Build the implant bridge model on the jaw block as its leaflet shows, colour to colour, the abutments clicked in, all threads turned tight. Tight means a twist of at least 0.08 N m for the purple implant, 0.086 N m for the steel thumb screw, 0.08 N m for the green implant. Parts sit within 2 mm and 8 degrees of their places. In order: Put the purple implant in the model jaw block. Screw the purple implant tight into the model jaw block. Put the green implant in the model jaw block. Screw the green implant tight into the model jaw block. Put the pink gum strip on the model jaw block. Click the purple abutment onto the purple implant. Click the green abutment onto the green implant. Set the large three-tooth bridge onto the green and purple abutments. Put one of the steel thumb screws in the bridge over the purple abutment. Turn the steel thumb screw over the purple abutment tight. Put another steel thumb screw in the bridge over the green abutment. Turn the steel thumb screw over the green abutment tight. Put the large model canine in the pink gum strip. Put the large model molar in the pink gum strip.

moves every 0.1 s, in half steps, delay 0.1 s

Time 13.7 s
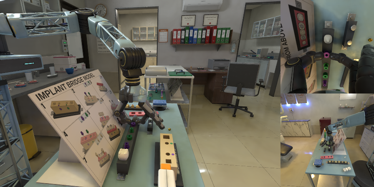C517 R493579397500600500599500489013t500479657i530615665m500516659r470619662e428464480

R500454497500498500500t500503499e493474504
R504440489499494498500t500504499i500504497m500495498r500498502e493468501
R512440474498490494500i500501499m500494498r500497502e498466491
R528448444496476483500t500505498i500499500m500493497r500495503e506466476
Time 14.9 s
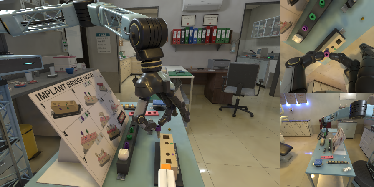C517 R515561356509600497582494557012t500480659i530604671m500515660r470601673e440459449

R528520447503482513500i500494503e520538412
R517522467502490506500
R508514488
R500504497502498499500i500498501r500498501
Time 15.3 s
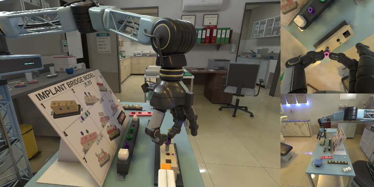C517 R520565346499600500575501566012t500480659i530597676m500515660r470597675e445468430

hold
R500498500
Re500508506
Re502524509
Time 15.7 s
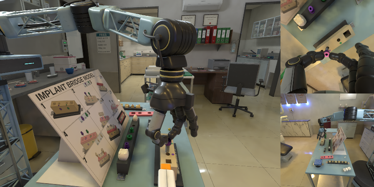C517 R520565346500600500574500567012t500480659i530595676m500515660r470595676e445468429

Re502538514
Re500542516
Re500548513
Re499546511
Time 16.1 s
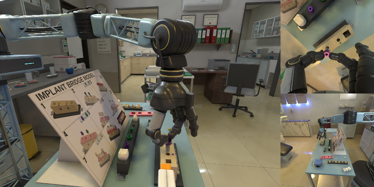C517 R520565346500600500574500567012t500480659i530595676m500515660r470595676e445475431

R500502500
Re499540508
Re498534507
Re498530507
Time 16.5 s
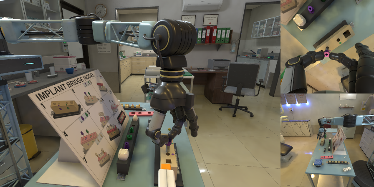C517 R520565346500600500574500567012t500480659i530595676m500515660r470595676e445481432

Re498528507
Re498528507
Re498528507
Re498528507
Re498528507
hold
R500502500
R501506502
R503510500
R503512500
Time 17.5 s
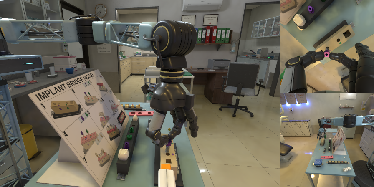C517 R520566346500600500574500567012t500480659i530595676m500515660r470595676e445482432

R500510500
R500510500
R500510500
R500510500
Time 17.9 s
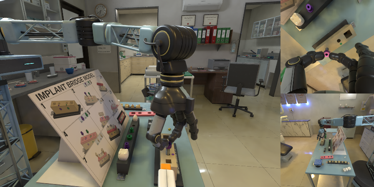C517 R521568346500600500574500567012t500480659i530595676m500515660r470595676e445483432

R500510500
R500510500
R500510500
R500510500
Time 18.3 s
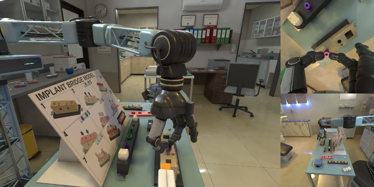C517 R521571346500600500574500567012t500480659i530595676m500515660r470595676e445484432

R500510500
R500510500
R500498500
hold
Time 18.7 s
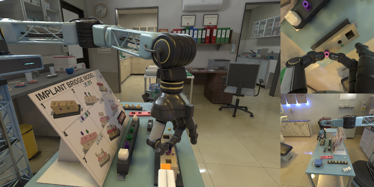C517 R521572346500600500574500567010t500481658i530595676m500514660r470595676e445485431

hold
Ri500499500m500486492
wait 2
R500500500500512500500
R500502500500528500500
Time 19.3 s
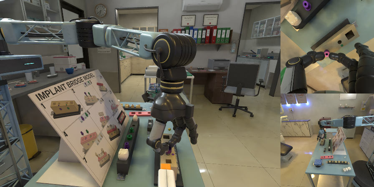C517 R521572346500600500574500567010t500481658i530594677m500514661r470595676e445484431

R500502500500548500500t500507496m500487493e503504503
R500502500500564500500m500488493
R500502500500572500500e500508500
R499502498500574500500t500507497
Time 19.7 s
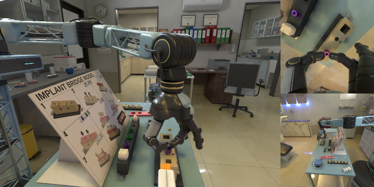C517 R521572346500600500592500539011t500481658i530594677m500515661r470595676e445484431

R499502498500572500500
R499502498502572499500e498502501
R499502498500574500500
R499502498500574500500e500506500
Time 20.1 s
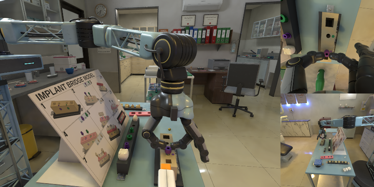C517 R521572346500600500599500485011t500481658i530594676m500515661r470595676e445485431

R499502498500572500500t500506497
R499502498499572498500e498504507
R497502500499574498500
R497502500500574500500e498506504
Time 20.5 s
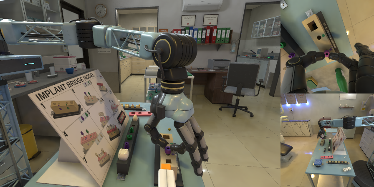C517 R521572345500600500576500435011t500481658i530594676m500515661r470595676e445486431

R497502500500572500500
R497502500500572500500e498504504
R497502500500574500500
R497502500500574500500e500502500
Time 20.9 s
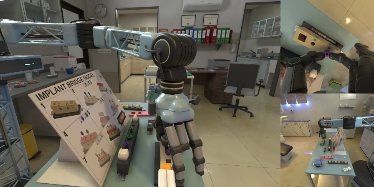C517 R521572345500600500531500405011t500481658i530594676m500515661r470595676e445486431

R497502500500572500500
R497502500500572500500e498508504
R497502500500574500500
R498502501500574500500
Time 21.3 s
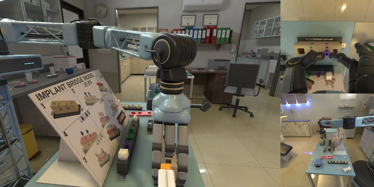C517 R521572345500600500476500403011t500481658i530594676m500515661r470595676e445486431

R497502503500572500500e500502503
R497502503499572498500
R497502503500572500500e498506507
R497502503500568500500
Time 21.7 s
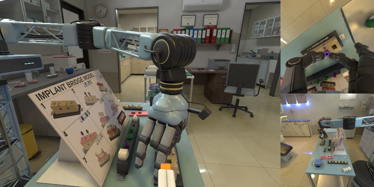C517 R520573345500600500429500430011t500481658i530594676m500515661r470595676e445486432

R498502501500542500500
R500500503500514500500
hold
hold
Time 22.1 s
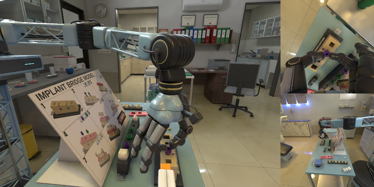C517 R520573345500600500410500457011t500481658i530594676m500514661r470595676e445487432

Rt500505498m500491495
R500502503500496500500t500502499m500497498
R500502503500494500500t500499500m500501500
R500502503500492500500
R501500502498488501500t500498500m500501500
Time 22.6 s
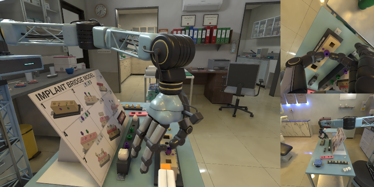C517 R520573345500600500410500456011t500480658i530594676m500515660r470595676e445487432

R500498500498478501500t500498500m500502500
R500500500500458500500t500496500m500504500e500504500
R500500500500438500500t500494500i500510495m500508500r500510495
R502502499500426500500t500496500i500519489m500506500r500517491e498504501
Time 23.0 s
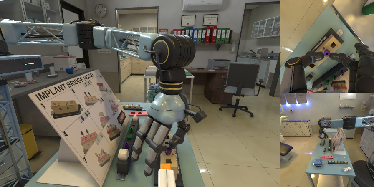C517 R520573346500600500420500440016t500478658i530594676m500517660r470595676e445487432

R502500499500424500500t500498500i500520488r500517490
R500502497500426500500i500518488r500516489e500502497
R502500499500426500500i500513491r500513490
R500502500500426500500t500501500i500508494r500510492e500500500
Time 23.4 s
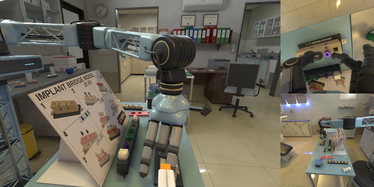C517 R521573345500600500464500407025t500474658i530616664m500523661r470614665e445487432

R500500500500426500500i500504497
R500500500500426500500e500504500
R500500500500428500500r500502499
R500504500500428500500i500501499
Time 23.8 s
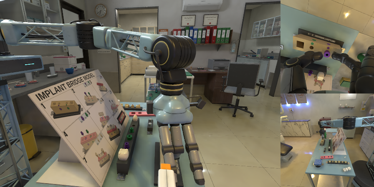C517 R521573345500600500519500402025t500475658i530624658m500523661r470623658e445487432

R500500500500426500500i500502498e502498496
R498500501500426500500
R500504500498426501500r500501499e500502500
R501502502498426501500e502508499
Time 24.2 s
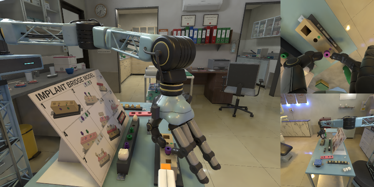C517 R521574345500600500568500427025t500475658i530623659m500523661r470624658e445486432

R500502500500426500500
R498500501500426500500e500498503
R498498501500426500500
R500502500501426502500e499498496
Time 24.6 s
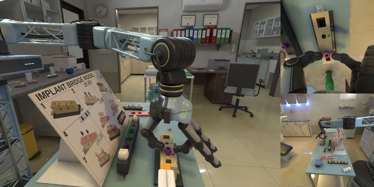C517 R521574346500600500597500475025t500475658i530623659m500523661r470623658e445486432

R500502500500432500500
R500502500500458500500
hold
hold
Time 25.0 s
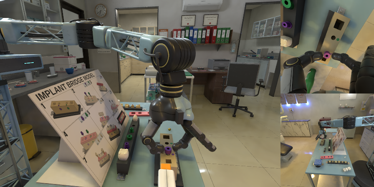C517 R521575346500600500598500521025t500475658i530623659m500523661r470623658e445485431

hold
R499500498500502500500t500502500i500502498m500498500
R499500498500504500500t500505500m500494500
R499500498500510500500e498510504
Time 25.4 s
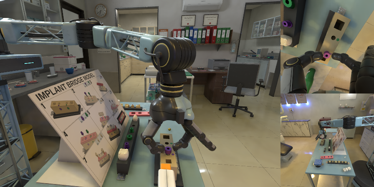C517 R521574346500600500598500521024t500476658i530623659m500523660r470623658e445485431

R500500500500520500500t500504500m500494500
R500500500500542500500t500499499m500499499
R502500499500564500500t500501499i500502498m500496498r500500499e498502501
R500500500500574500500t500503497i500498501m500493495r500497503
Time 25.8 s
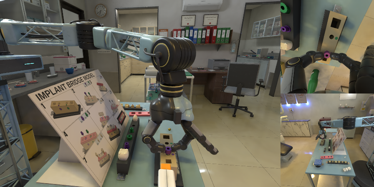C517 R521574346500600500600500503016t500478659i530622660m500518661r470623658e445486431

R500500500500574500500t500505497i500494505m500491495r500493506
R499500498500574500500i500493506r500492506e498500501
R499500498500574500500t500505498i500494504m500492497r500492506
R497502500500574500500i500495503m500493498r500494505e498506504
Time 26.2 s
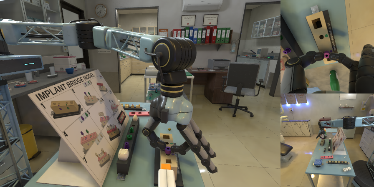C517 R521574345500600500586500450013t500479657i530615666m500515658r470616664e445486431

R497502500502576499500i500496503r500493504
R497502500500576500500t500504499i500494504m500494498r500497502e500504500
R497502500500574500500i500496503
R498502501500574500500t500502500i500501499m500496499r500506496e498504504
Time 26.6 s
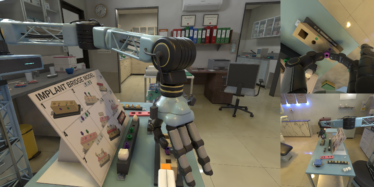C517 R521574345500600500546500411012t500480657i530608670m500515659r470605672e445487431

R497502500502574499500i500505496r500508494
R498502501500574500500i500507495r500509494e500506503
R498502501500574500500
R498502501500574500500t500502499i500509494r500507495e498506504
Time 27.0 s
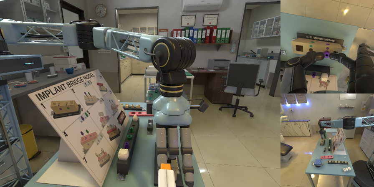C517 R521574345500600500491500400013t500480657i530607671m500516660r470609670e445487431

R498502501500574500500
R498504501500574500500e498506504
R498502501499574498500
R498502501500574500500
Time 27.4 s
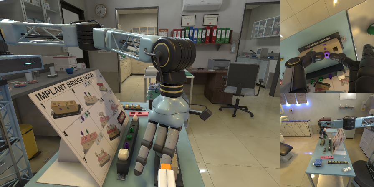C517 R520574345500600500440500420013t500480657i530615665m500516660r470615665e445488431

R498502501500570500500e500502500
R498502501500544500500
hold
Rm500497499r500501499
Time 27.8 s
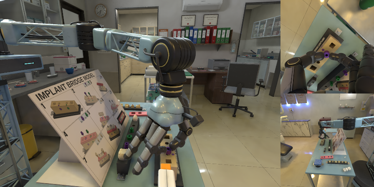C517 R520574345500600500410500456013t500480657i530616665m500515659r470615665e445488432

hold
R500500500500500500500
hold
hold
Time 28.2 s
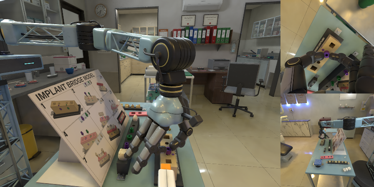C517 R520574345500600500409500457013t500480657i530616665m500515659r470613667e445488432

hold
R500500500500500500500
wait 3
Rr500504497
R498502501500498500500t500501500m500498500r500502499
R500502503500494500500t500499500m500499500r500499500
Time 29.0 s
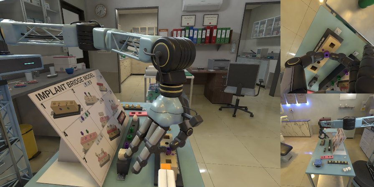C517 R520574345499600500410500457013t500480657i530616665m500515660r470614666e445488431

R500502503499494498500m500501500r500498501
R500504500499494498500t500499500r500499501
R501502502500488500500t500499500m500502500r500497502
R500502500501480502500t500498500m500502500r500498502
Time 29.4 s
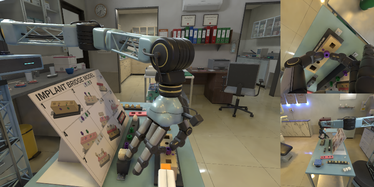C517 R520575346500600500412500453015t500478657i530616665m500517660r470613667e445488432

R500500500500460500500t500495500m500505500r500501500e502504499
R500500500500440500500m500505500r500501500
R500500500500432500500t500497500i500502498r500504497e500500500
R500498497500430500500t500500501i500505496r500508494
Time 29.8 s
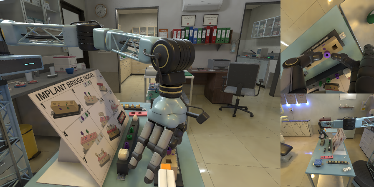C517 R520575346500600500433500426024t500474657i530616665m500522660r470612668e445488432

R499500498500430500500t500501500i500507494r500509493e498500501
R500498500500430500500t500501500i500506495r500507494
R500500500500432500500i500503497r500505495e500500500
R502500499500432500500i500504497r500504496
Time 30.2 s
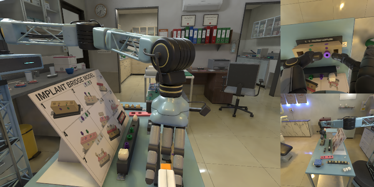C517 R520575345500600500480500402025t500475657i530622660m500523660r470621660e445487432

R500500500500430500500e500500500
R500498500500430500500
R500502500500430500500e502500496
R503500500500430500500
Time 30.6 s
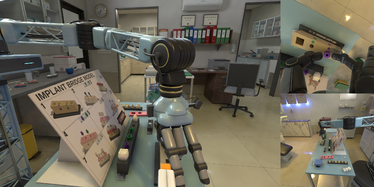C517 R521575345500600500532500405025t500475657i530624657m500523660r470624657e445487431

R500500500500432500500e500506500
R500498500500432500500
R500500500498430501500
R500498500500430500500e500498500
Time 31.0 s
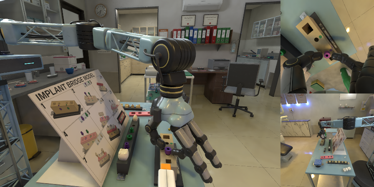C517 R521575345500600500575500434025t500475657i530625657m500523660r470624657e445487431

R498500501500432500500
R500502500500432500500e500502500
R501500502500430500500
R500500500498430501500e500500500
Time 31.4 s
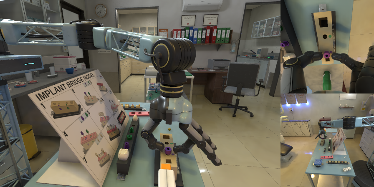C517 R521575346500600500598500481025t500475657i530625657m500523660r470624657e445486431

R500498500498430501500
R498500501500436500500e502502499
R499500498500460500500
hold
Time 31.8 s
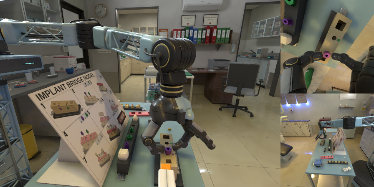C517 R521575346500600500596500529025t500475657i530625657m500523660r470624657e445486431

hold
hold
R500500500500502500500t500503500m500497500
R500500500500504500500t500505500m500495500
R500500500500510500500
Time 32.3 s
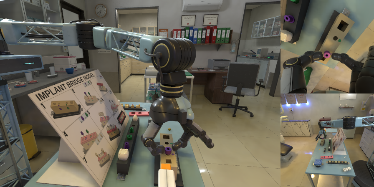C517 R521575346500600500595500531023t500475657i530625657m500522660r470624657e445486431

R500500500500520500500t500504500m500495500
R500498500500544500500t500498500m500495500
R500500500500564500500t500499500m500499500e500506500
R500500500500574500500t500502498i500496503m500496497r500497503
